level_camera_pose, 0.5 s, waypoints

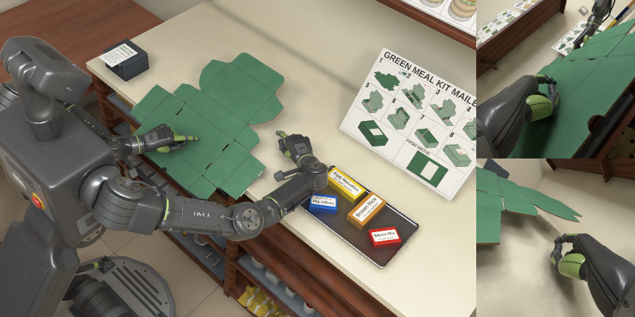R 212 1235 1092, -13 84 53, -21 -55 81, 0, tips 33 78 95, 29 109 122, 6 40 64, -10 37 59, -22 37 55. L -127 1256 1116, 63 69 36, -69 71 -14, 0, tips 32 -79 92, 29 -111 121, 5 -41 64, -10 -38 59, -22 -38 55. Base. Camera 2084, 3 76 65, 100 -5 0
R553809523487584553479445581000t500500500i500500500m500500500r500500500l500500500 L468814529563569536431571486000t500500500i500500500m500500500r500500500l500500500 B500500500

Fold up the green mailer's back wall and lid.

R548809528485584553478445580000t500500501m500500499r499500500l501500500 Lt501503504i500501500
